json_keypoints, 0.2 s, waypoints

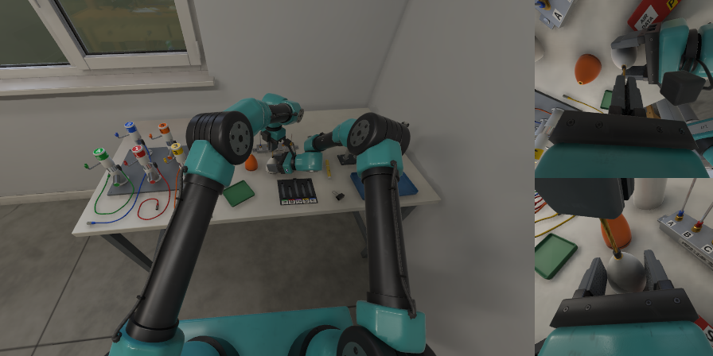R 746 -83 48, 40 85 -34, 91 -42 0, 58. L 747 -80 145, 0 0 -100, -77 -64 0, 4. Camera 48 -6 739, 66 -5 -75, -7 -100 0
{"right": {"points": [698.1, -184.8, 88.9, 710.5, -66.0, 48.1, 781.4, -99.3, 48.0]}, "left": {"points": [747.0, -80.0, 265.3, 737.5, -87.5, 145.3, 755.6, -72.4, 145.3]}}

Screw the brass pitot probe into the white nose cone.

{"right": {"points": [698.1, -185.0, 88.8, 714.7, -68.3, 47.9, 776.9, -97.1, 48.1]}, "left": {"points": [746.2, -79.9, 264.8, 736.7, -81.0, 144.7, 756.5, -78.6, 144.8]}}
